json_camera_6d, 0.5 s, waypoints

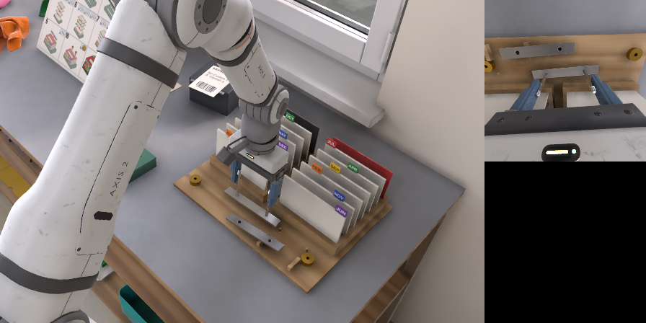R 24 53 1016, -6 71 70, -76 -49 42, 85. Camera 826, 6 -71 -70
{"arm": {"position": [0.024, 0.053, 1.016], "rotation": [-0.644, 0.510, -0.571, -0.763, -0.488, 0.425], "gripper": 0.085}}

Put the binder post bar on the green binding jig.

{"arm": {"position": [-0.143, -0.038, 1.057], "rotation": [-0.668, 0.478, -0.570, -0.740, -0.504, 0.445], "gripper": 0.081}}
